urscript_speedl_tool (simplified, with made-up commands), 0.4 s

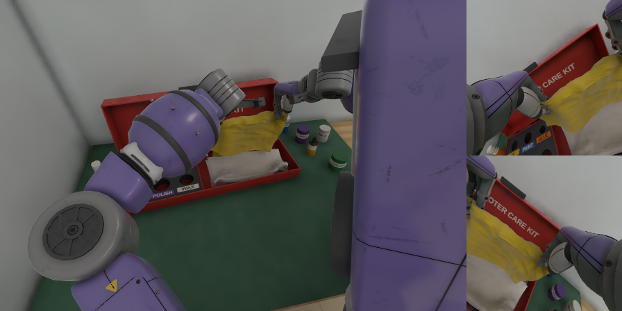R 133 371 575, -9 98 19, -39 -21 89, 0, tips 11 51 118, 20 40 121, 2 59 125, -13 47 122. L -48 372 521, -5 98 20, 28 21 -94, 0, tips 13 -39 124, 22 -49 125, 3 -48 126, -13 -47 122. Base. Camera 550, 0 68 73, 100 0 0

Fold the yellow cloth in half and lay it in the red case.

right: speedl(in_tool([0.001, 0.001, 0.000, 0.01, 0.00, 0.00]), a=5)
right: rq_move(255)
right: set_thumb([0.000, 0.000, 0.000])
right: set_index([0.000, 0.000, 0.000])
right: set_middle([0.000, 0.000, 0.000])
right: set_ring([0.000, 0.000, 0.000])
left: speedl(in_tool([0.000, 0.000, 0.000, 0.00, 0.00, 0.00]), a=5)
left: rq_move(255)
left: set_thumb([0.000, 0.000, 0.000])
left: set_index([0.000, 0.000, 0.000])
left: set_middle([0.000, 0.000, 0.000])
left: set_ring([0.000, 0.000, 0.000])
set_base([-0.233, 0.006, 0.000])
